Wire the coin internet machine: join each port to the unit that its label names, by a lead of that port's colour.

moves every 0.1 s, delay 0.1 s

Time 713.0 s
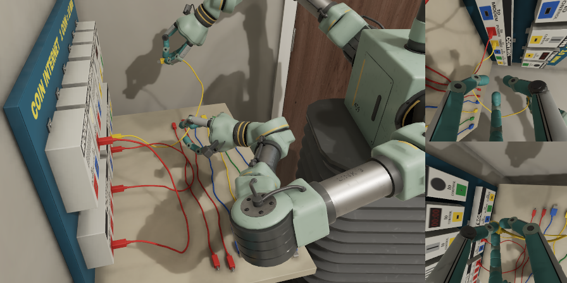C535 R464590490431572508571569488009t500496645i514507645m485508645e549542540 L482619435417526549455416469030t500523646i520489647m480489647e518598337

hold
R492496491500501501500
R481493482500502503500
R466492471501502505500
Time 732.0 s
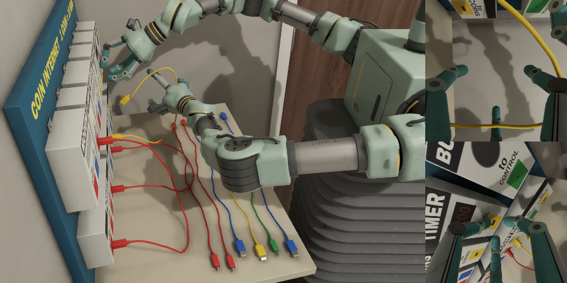C535 R426593472419556485556582506033t500480645i522513646m475514646e528557525 L457617493445503583457413475110t500563647i554468646m445469647e513601379

Rt500496501m505498500
Rm504498500
Rt500496502 L502498498
Rt500495502
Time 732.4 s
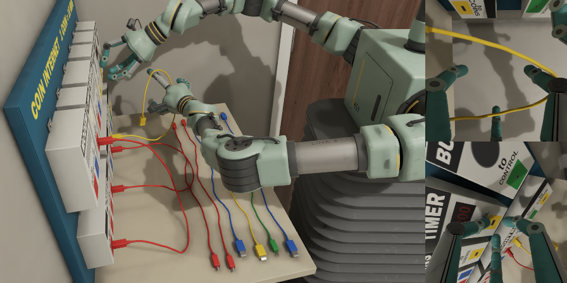C535 R426593472419556485556582506030t500479646i520512647m479512646e529557525 L457617493445503583457413475110t500563647i554468646m445469647e513601379

hold
Rt500495502
Rt500494502
hold
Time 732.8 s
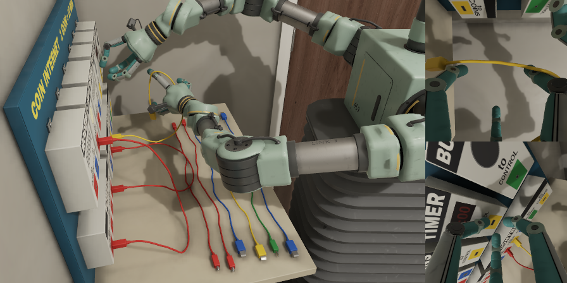C535 R426593472419556485556582506029t500479646i520512647m480511647e529557525 L458616493445503583457413475110t500563647i554468646m445469647e513601379

hold
Rt500494502
Rt500493502
hold
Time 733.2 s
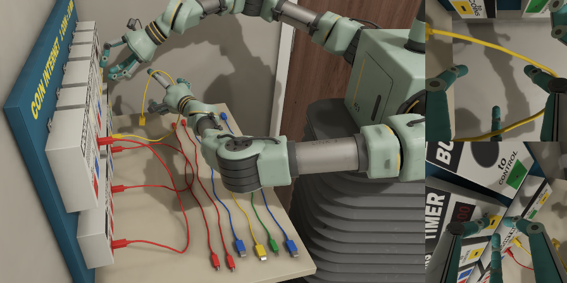C535 R426593472419556485556582507029t500479646i520512647m480511647e529557525 L458616493445503583457413475110t500563647i554468646m445469647e513601379

hold
Rt500493502
Rt500492502
Rt500492503
